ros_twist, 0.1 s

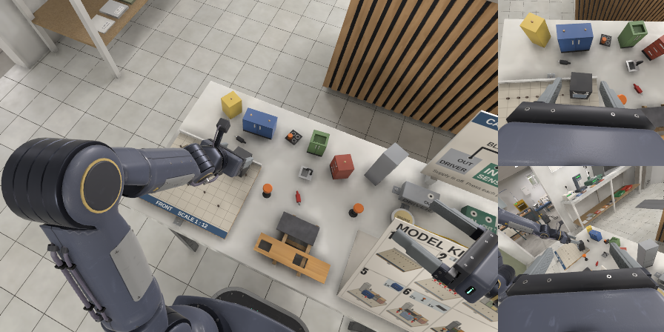R 419 -137 1182, 43 86 -27, 81 -50 -31, 110. L 512 265 937, 62 -11 -78, -14 -99 3, 74. Base. Camera 176 69 1687, 38 18 -91, 43 -90 0

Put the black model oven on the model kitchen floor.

right_twist: {linear: {x: 0.000, y: 0.000, z: 0.000}, angular: {x: 0.00, y: 0.00, z: 0.00}}
right_gripper: {position: 0.110}
left_twist: {linear: {x: 0.028, y: -0.008, z: -0.076}, angular: {x: 0.06, y: 0.03, z: 0.00}}
left_gripper: {position: 0.074}
cmd_vel: {linear: {x: 0.000, y: 0.000}, angular: {z: 0.00}}
